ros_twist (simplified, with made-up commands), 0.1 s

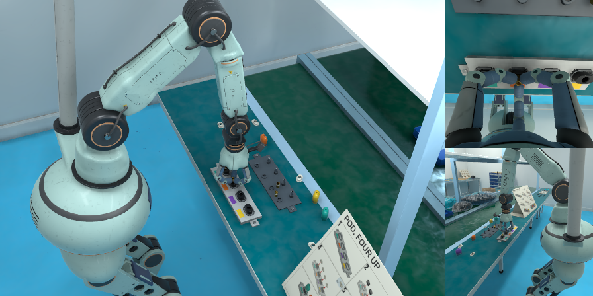R 339 -32 28, 0 0 -100, -48 -88 0, 8, tips 0 -12 132, 9 5 132, -11 6 132. Base. Camera -189 -1161 1348, 29 67 -69, 92 -39 1

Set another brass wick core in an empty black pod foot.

twist: {linear: {x: 0.001, y: 0.000, z: -0.007}, angular: {x: 0.00, y: 0.00, z: 0.00}}
gripper: {position: 0.005}
thumb: {thumb_x: 0.000, thumb_y: 0.000, thumb_z: 0.000}
index: {index_x: 0.000, index_y: 0.000, index_z: 0.000}
middle: {middle_x: 0.000, middle_y: 0.000, middle_z: 0.000}
cmd_vel: {linear: {x: 0.000, y: 0.000}, angular: {z: 0.00}}
